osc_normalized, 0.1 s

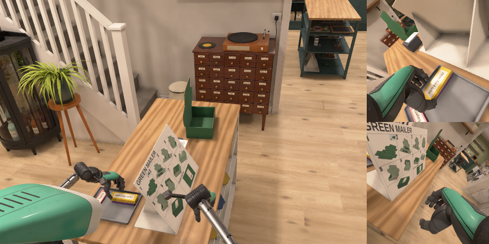R 440 -278 999, -1 1 -100, 100 9 -1, 41, tips 15 19 124, 21 75 126, 4 74 125, -13 76 122, -27 77 110. L 578 152 867, -4 -8 -100, -92 39 0, 49, tips 15 -15 124, 21 -78 125, 4 -79 125, -13 -79 122, -27 -81 109. Base. Camera -279 -476 1884, 80 26 -55, 27 -96 -6

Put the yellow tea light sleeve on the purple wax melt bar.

[0.000, 0.000, 0.000, 0.000, 0.000, 0.000, 0.15, 0.000, 0.000, 0.000, 0.000, 0.000, 0.000, 0.000, 0.000, 0.000, 0.000, 0.000, 0.000, 0.000, 0.000, 0.000, -0.010, 0.035, 0.000, -0.004, 0.005, -0.113, -0.02, 0.000, 0.000, 0.000, 0.000, 0.000, 0.000, 0.000, 0.000, 0.000, 0.000, 0.000, 0.000, 0.000, 0.000, 0.000, 0.000, 0.000, 0.000]
